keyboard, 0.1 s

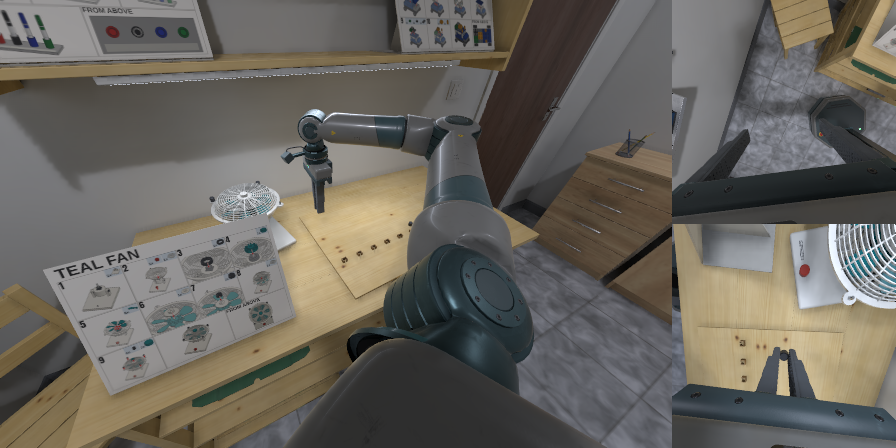R -55 440 609, 1 100 0, -39 1 92, 15. L -569 219 -340, 0 100 0, 56 0 83, 128. Base. Head -56 40. Camera 605, 0 64 76, 100 0 0

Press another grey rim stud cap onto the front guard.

R> a23 r6 w6 e2 x15
